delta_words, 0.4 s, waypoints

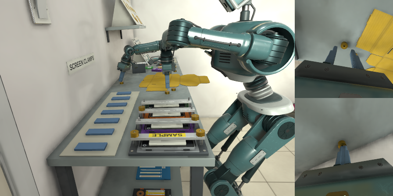R -204 319 1296, -37 93 3, -32 -9 -94, 0. L 91 295 1022, 1 100 2, 8 -2 100, 41. Base. Camera 343, -2 34 94, 100 7 0

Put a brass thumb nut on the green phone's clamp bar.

R right 39 down 1 near 3 tipaway 0 open 1 L right 0 B500500500
